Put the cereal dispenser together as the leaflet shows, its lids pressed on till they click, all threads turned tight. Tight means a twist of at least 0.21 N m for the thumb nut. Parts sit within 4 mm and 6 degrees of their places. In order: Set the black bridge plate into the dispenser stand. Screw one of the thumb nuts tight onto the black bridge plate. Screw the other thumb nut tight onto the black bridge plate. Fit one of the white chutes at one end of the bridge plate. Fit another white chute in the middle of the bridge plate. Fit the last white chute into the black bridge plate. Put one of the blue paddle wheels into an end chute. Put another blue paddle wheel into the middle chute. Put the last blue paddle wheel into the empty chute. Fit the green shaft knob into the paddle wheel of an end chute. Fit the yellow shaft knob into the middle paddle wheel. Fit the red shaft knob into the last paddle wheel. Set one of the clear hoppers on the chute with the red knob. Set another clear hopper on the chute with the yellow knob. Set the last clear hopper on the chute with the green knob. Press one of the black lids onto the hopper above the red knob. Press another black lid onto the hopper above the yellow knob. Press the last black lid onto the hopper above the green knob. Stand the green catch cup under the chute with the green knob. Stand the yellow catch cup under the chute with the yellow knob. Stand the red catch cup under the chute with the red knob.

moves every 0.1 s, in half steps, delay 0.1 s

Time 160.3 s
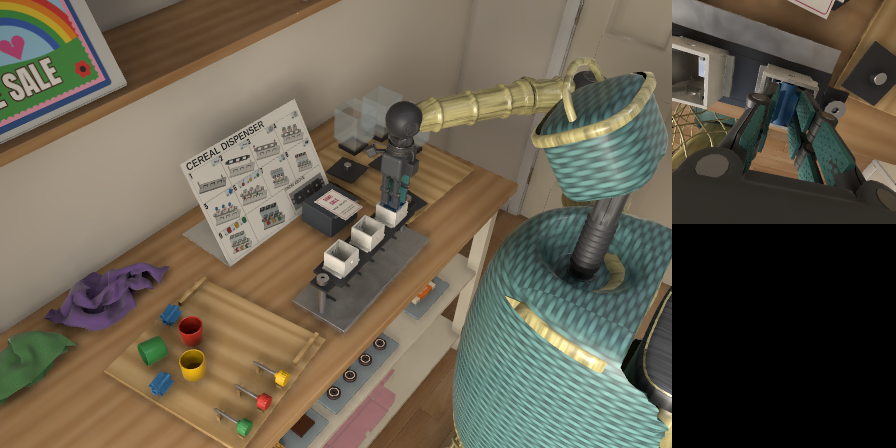C543 R550761563499600499559501581022e667702596

R501502498
hold
hold
R499500497500500500510
R499500497500500500504
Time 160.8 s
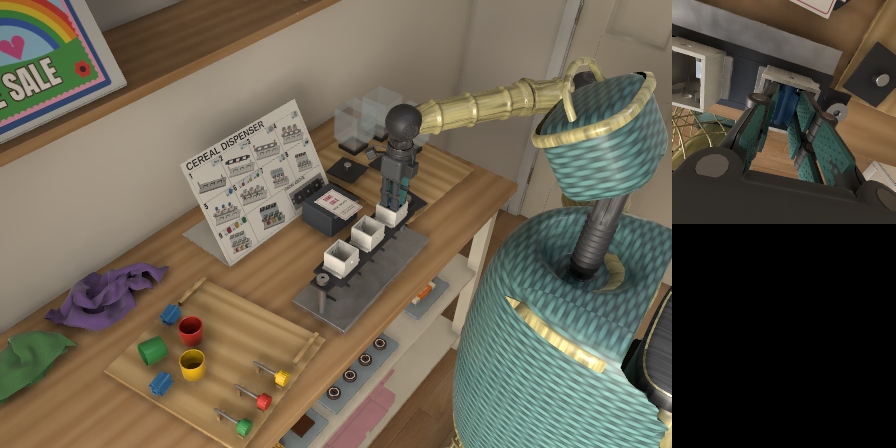C543 R550763563499600499559501581022e667702596

R499494497
R494476495501504498500
R480454491500508500500
R447458473500516500500
R416480454500522500500e396482515
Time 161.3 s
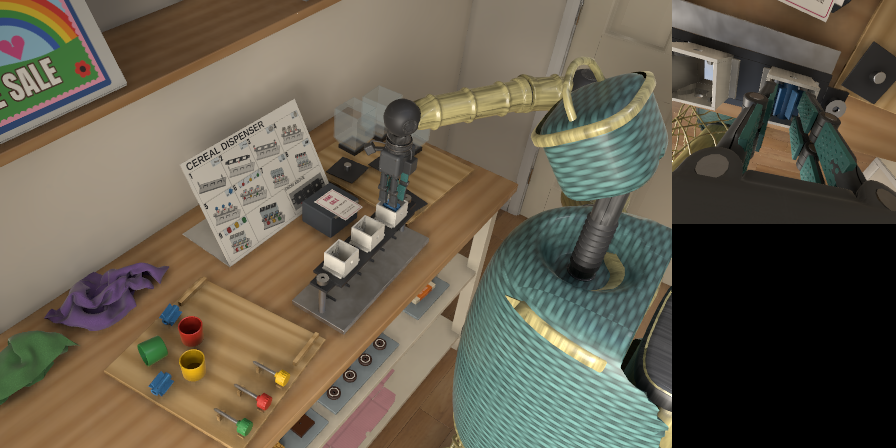C543 R548757562499600500561501579026e665700596

R399498448500526500500e375488512
R399508448500526500500
R401510447500526500500
R403510448499528502512
R401514447501528503500e383498489
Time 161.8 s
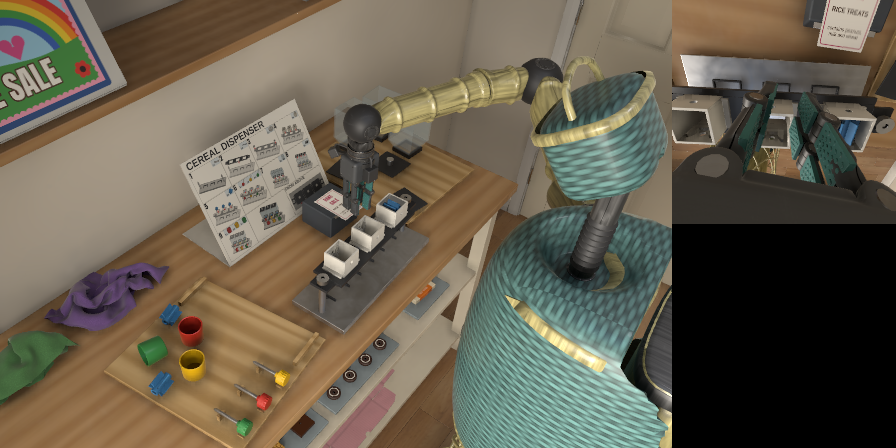C543 R524756549500600500578500563026e633695599

R399516448501526503500
R399518448499526502500
R401518447499528502500
R401518447501528503500e392502467
R402518450501526503500e397508465
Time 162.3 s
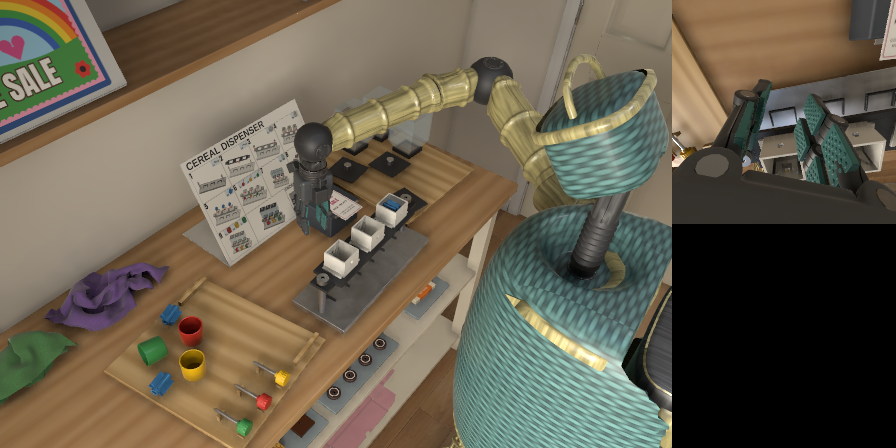C543 R497761535500600500591500541038e602694594

R404520450500526500500e399510461
R402520450499528502500e398504454
R402522450501528503500e405512453
R402520450501526503500
R402522450501526503500
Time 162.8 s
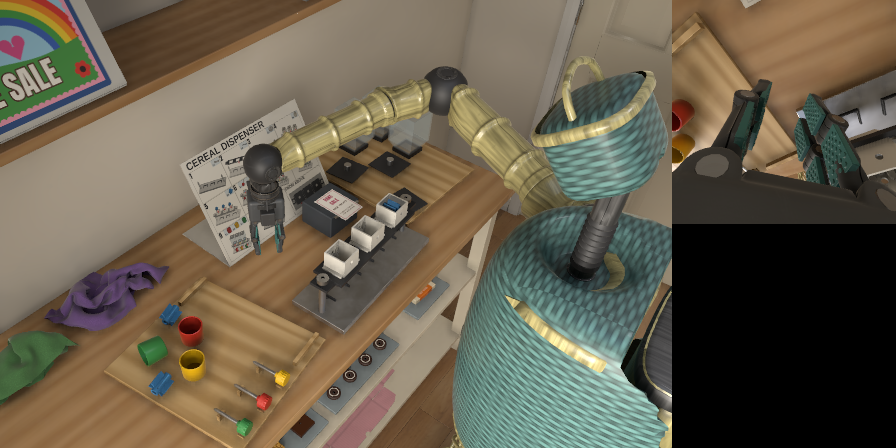C543 R470766522500600500599500517038e574696583

R402524450501528503500
R402524450501528503500
R402524450501526503500e414520429
R404526450501526503500e418526426
R405528453500528500500e420526421
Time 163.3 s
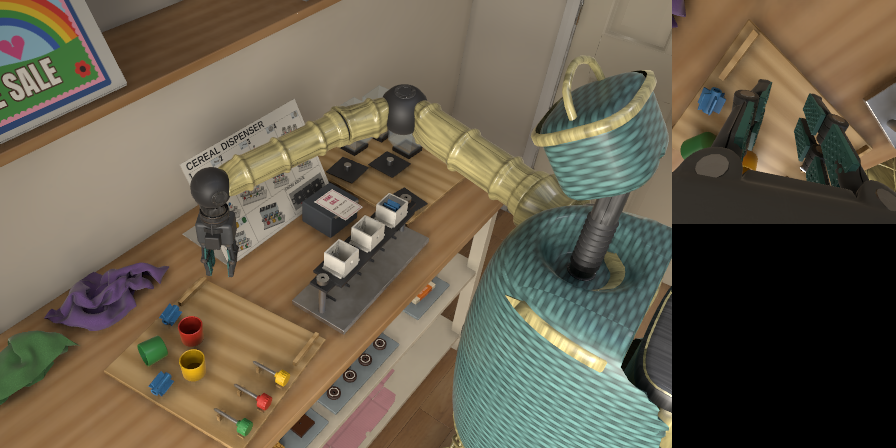C543 R444772508500600500600500492038e549699566

R403528452501528503500e423522415
R408532452501526503500e428526413
R425530462501522503500e447528429
R446524475501516503500e460520448
R474516490501508503500
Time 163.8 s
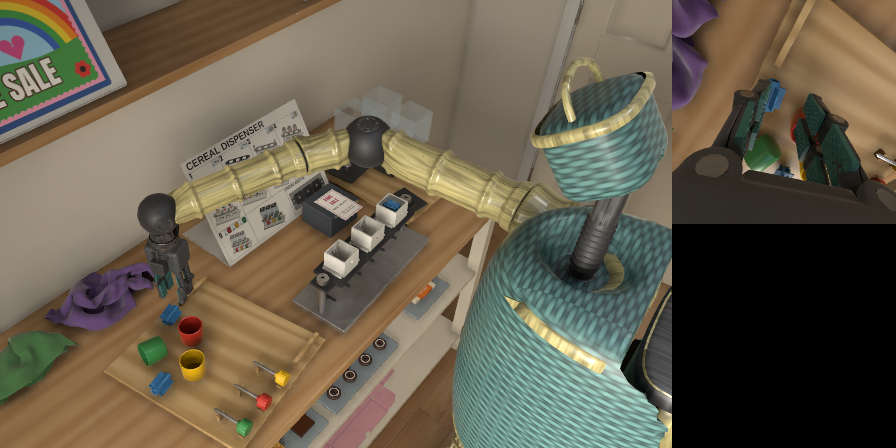C543 R419780496501600500595500469038e529707544

R492504498
hold
hold
R500500500
R499500502
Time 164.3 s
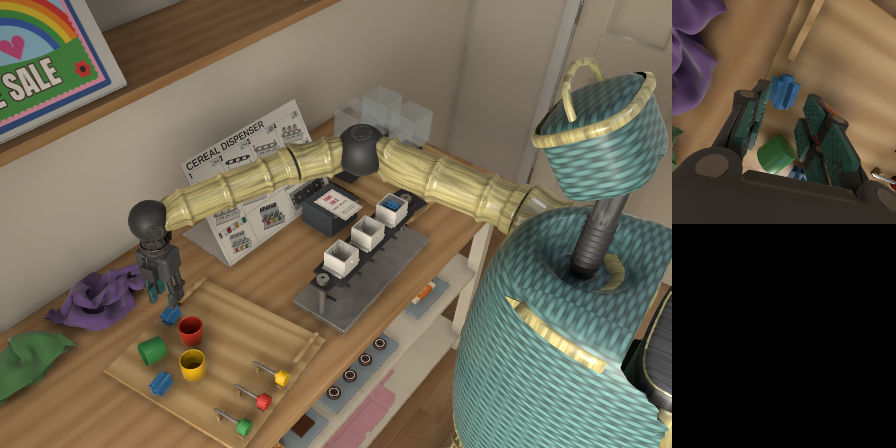C543 R416782494500600501594501465038e526708540

R501500503
R503500504
hold
hold
hold
R496524498
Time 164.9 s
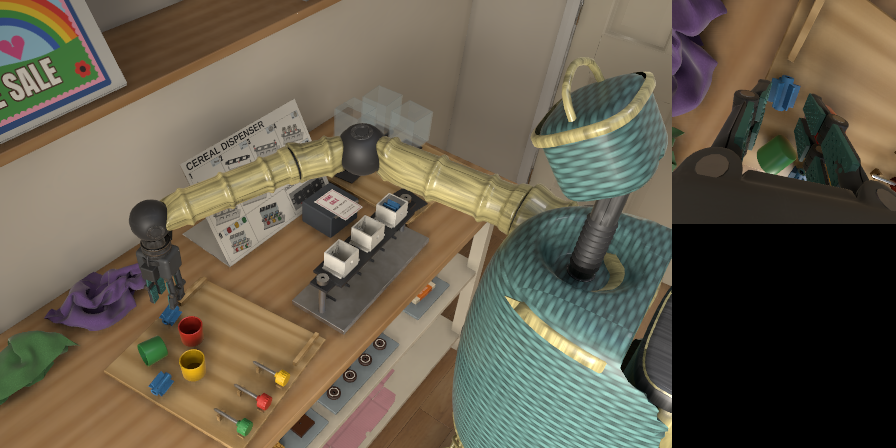C543 R416782495499600501594501465038e527708541

R495546497501500498500
R496554498
R498544499
R503526499
hold
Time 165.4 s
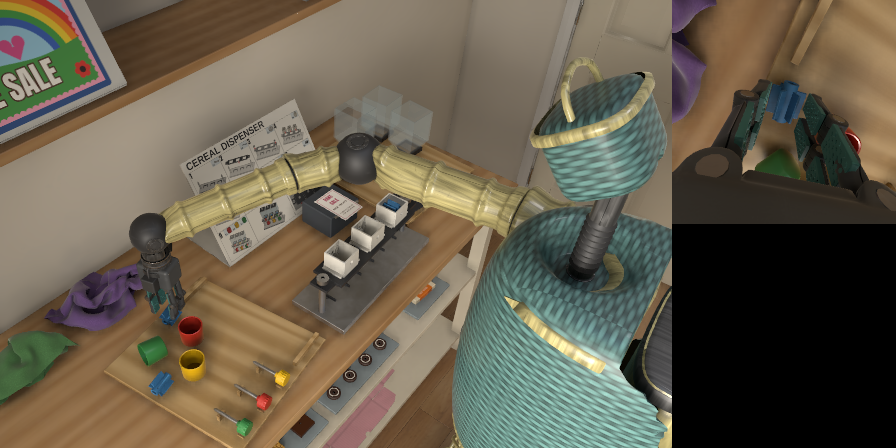C543 R415792495500600501594500466038e525713538

hold
hold
R500500500500500500462
hold
hold
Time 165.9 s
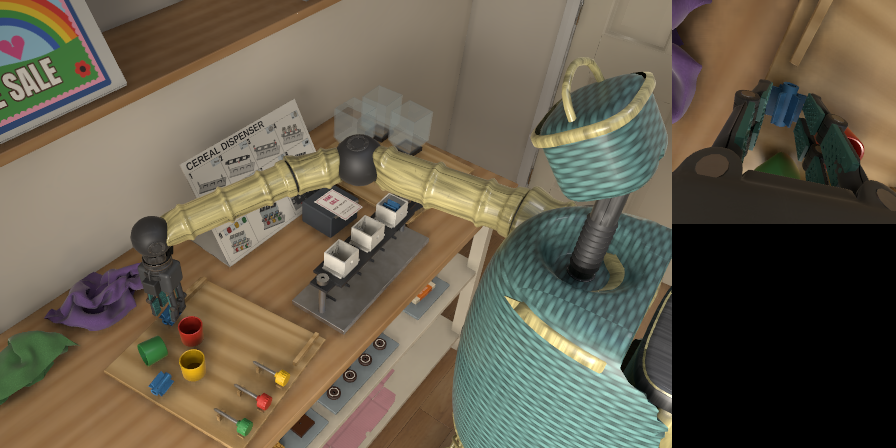C543 R415793495500600501594500466030e525714538

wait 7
R501500498
hold
hold
hold
R508470502498496499500
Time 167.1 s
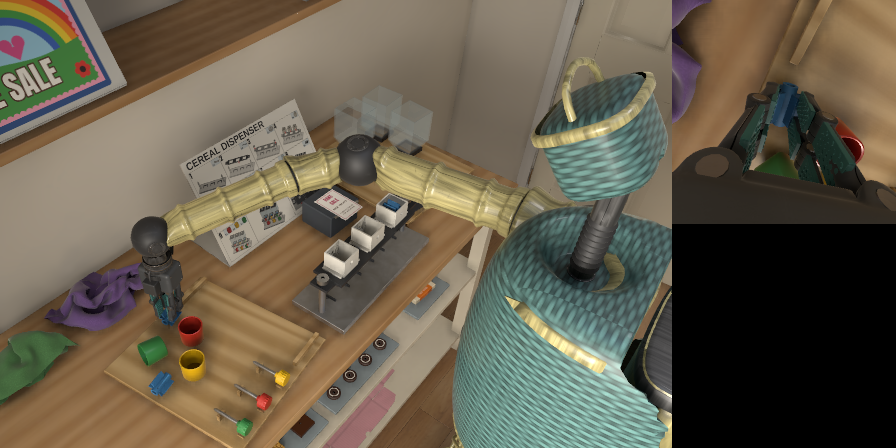C543 R415793494500600501594500466022e525714538

R521442508500490500500
R544428519500480500500
R570430526500474500500
R580432531498472499500
R584438533499470497500
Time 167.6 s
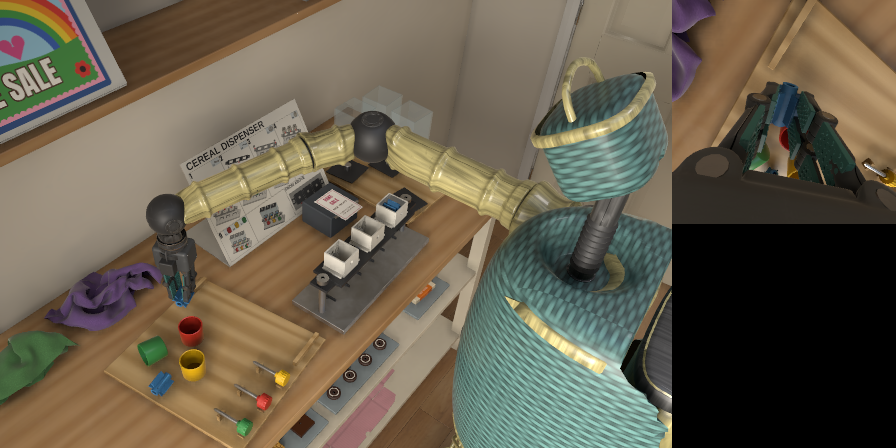C543 R427778499499600502598501481022e532705549

R588444533499470497500e564470570
R591448536499470497500e572476572
R594454540499470497500
R595456538499470497500
R594458535501470498500
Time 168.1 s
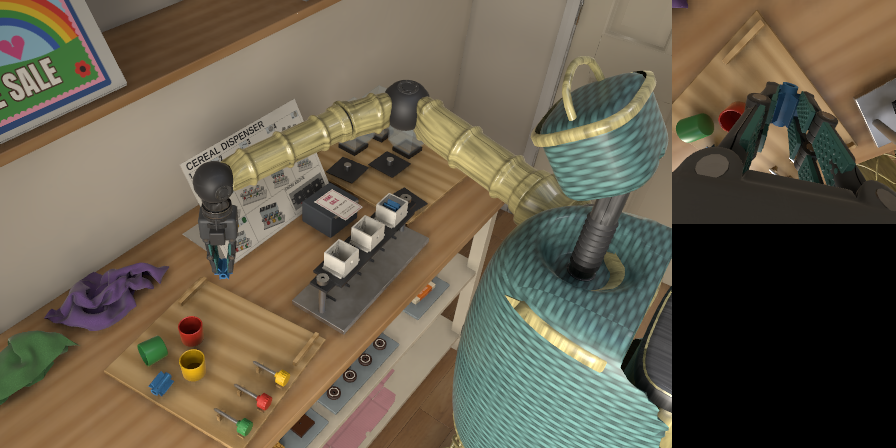C543 R451764508499600501600501508022e552696568

R596462536501470498500
R597466539499470497500e584486553
R600470540499470497500e590496553
R599474540499472497500
R599474540501472498500
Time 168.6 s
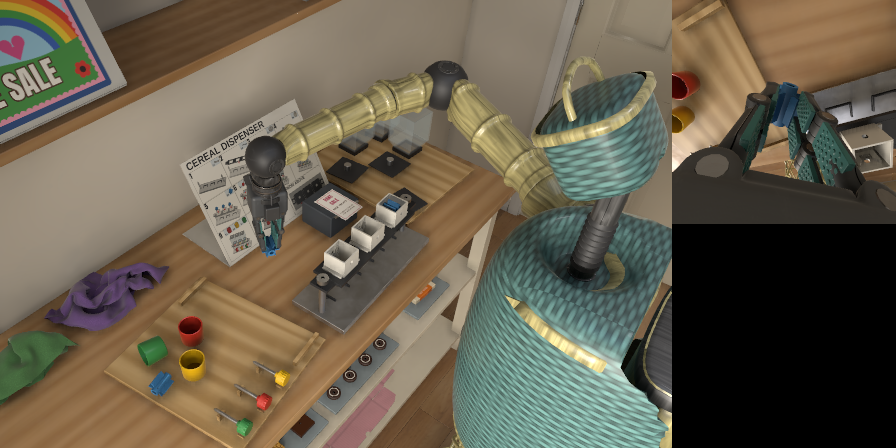C543 R477755518498600501593501535022e575691583

R601478539501470498500
R603484540501470498500e603504540
R603488540499470497500
R602492541500470496500
R600496540501470498500
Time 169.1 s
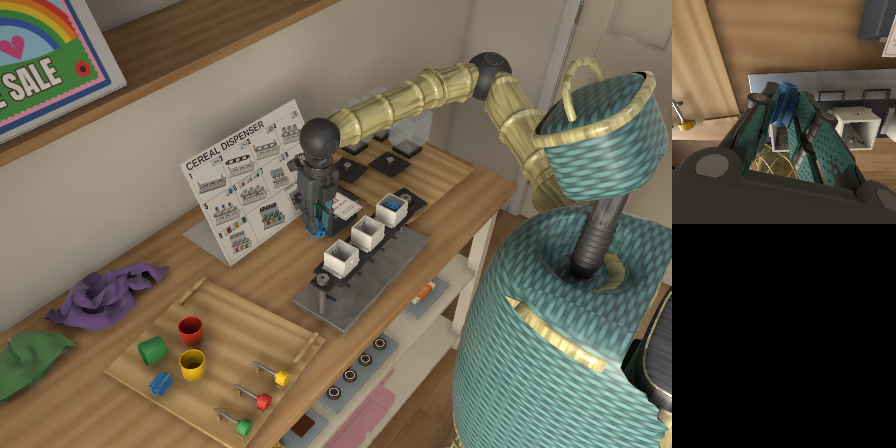C543 R504750528498600501580501560022e603690594

R601500539501470498500e610514521
R601508539501470498500e611524517
R597518539499472497500
R571526527499480497500
R542532515501488498500
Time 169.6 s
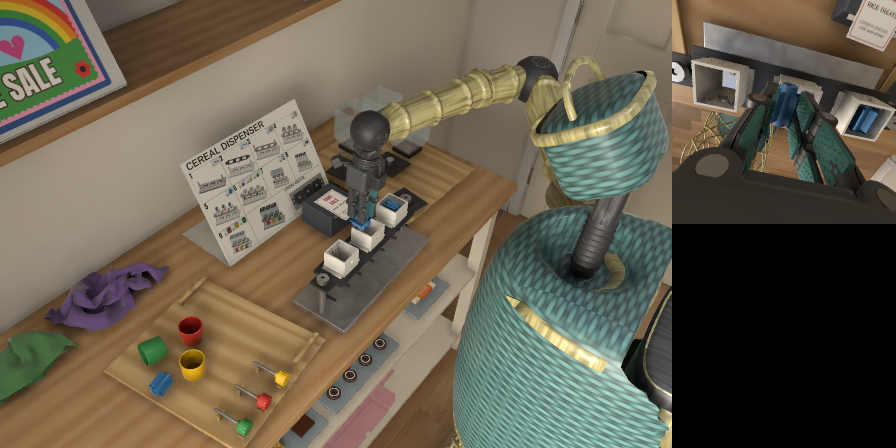C543 R530752538498600501562501578022e633694599

R515522505501494498500
hold
hold
R500508500
R497514501
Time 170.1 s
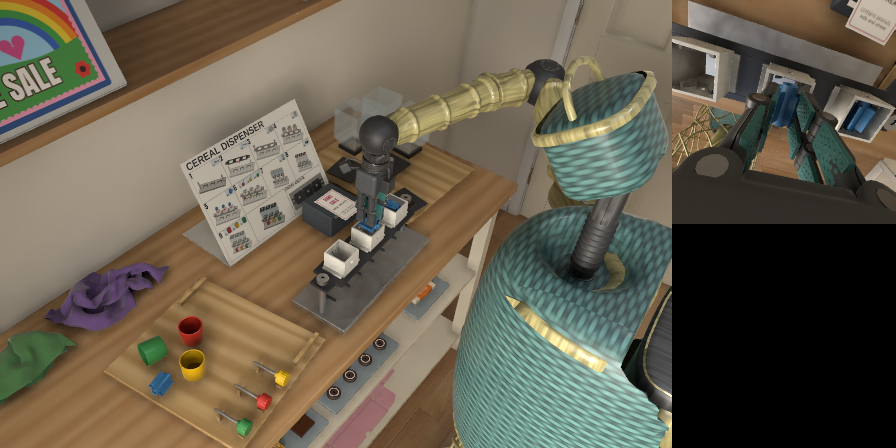C543 R534756540499600501559500581022e639696599

R497510501
hold
hold
R498500499
R499494497
R499492497
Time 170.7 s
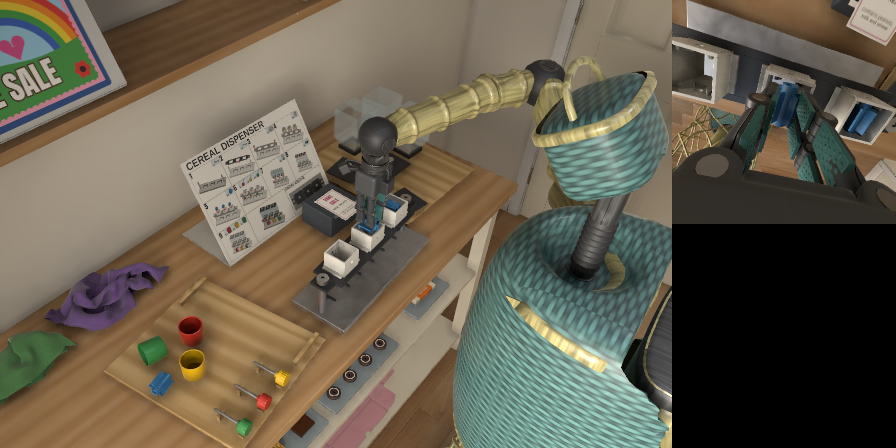C543 R534757540499600501559500581022e639697599

R501494498
hold
hold
R499506502
R499512502
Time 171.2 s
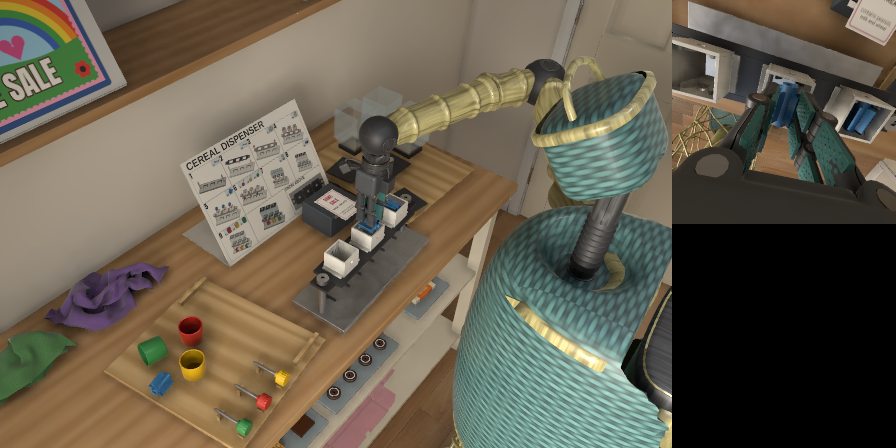C543 R534756540499600501559500581022e639696599

R497510501
hold
hold
hold
R501510498
R501522498
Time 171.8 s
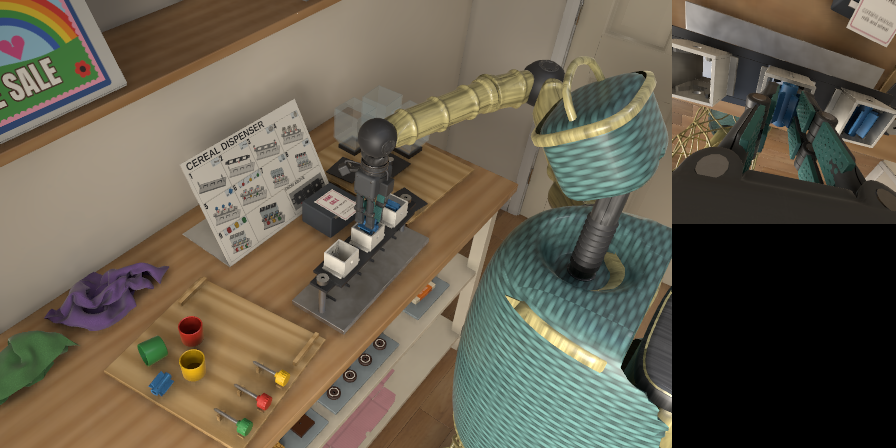C543 R533758540499600501559500581022e639697599

R500524500
R500518500e500512500
Re502510501
hold
hold
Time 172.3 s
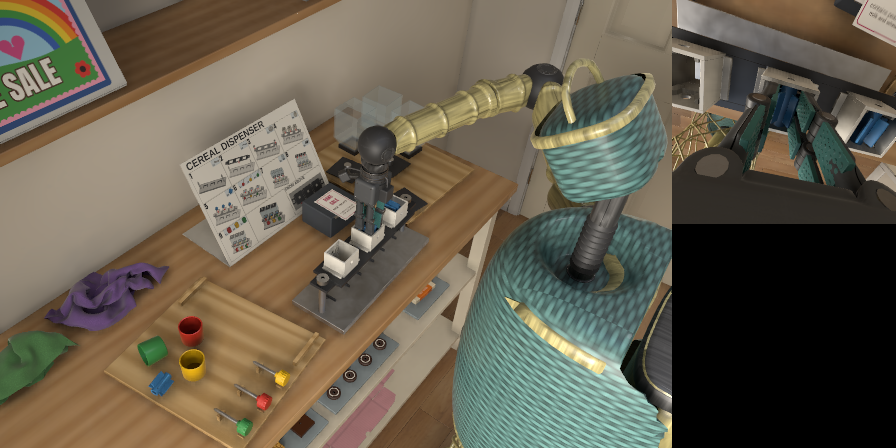C543 R534763540499600501559500581022e639699599

R499502497
hold
hold
R500500500500500500510
R500500500500500500504
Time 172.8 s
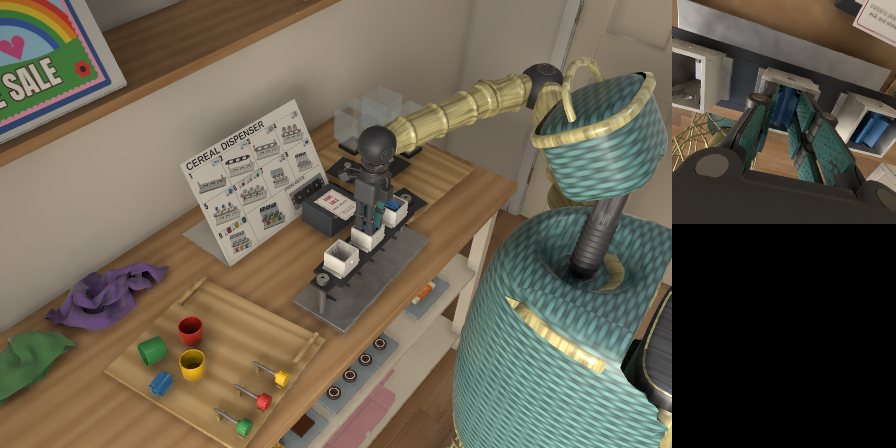C543 R534763540499600501559500581022e639699599

hold
hold
hold
R498504499500500500493
hold
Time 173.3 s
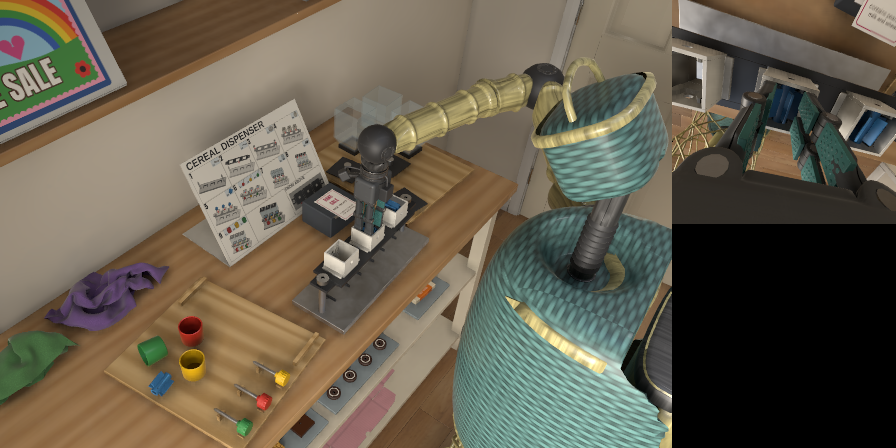C543 R534762540499600500559500581026e639699599

R501498498
R498484495502498501500
R491458491500494500500
R470450475500484500500
R440466450500474500500e414482495
